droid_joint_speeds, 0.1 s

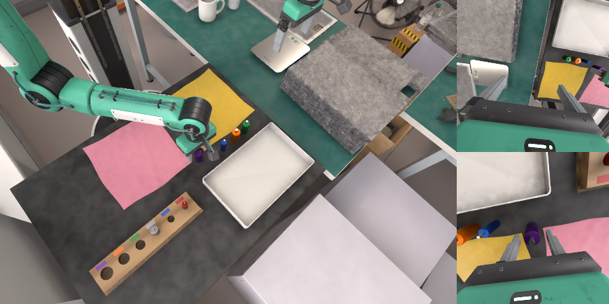R joints 15 1 -37 83 9 -94 37, 492 -25 42, 1 0 -100, -1 -100 0, 56. L joints 39 59 -48 117 67 -97 47, 485 328 290, 0 0 -100, 0 -100 0, 110. Torso joints 865. Base. Camera 775 -247 819, -25 34 -90, 68 73 9

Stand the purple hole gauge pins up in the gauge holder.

[-0.01, 0.01, 0.02, 0.01, 0.03, 0.01, -0.02, 0.50, 0.00, 0.00, 0.00, 0.00, 0.00, 0.00, 0.00, 0.00, 0.000, 0.000, 0.000, 0.00]
